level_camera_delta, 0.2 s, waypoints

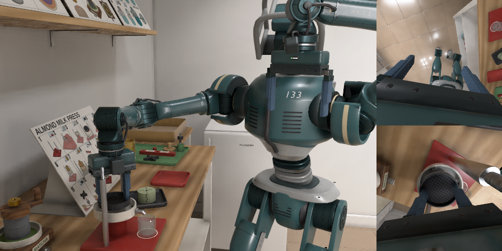R -195 382 869, 1 100 -1, 85 0 53, 57. L 234 129 767, 0 100 0, -76 0 65, 110. Base. Camera 491, 0 21 98, 100 0 0

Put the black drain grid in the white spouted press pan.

R501507500500500500503 L500499500 B500500500
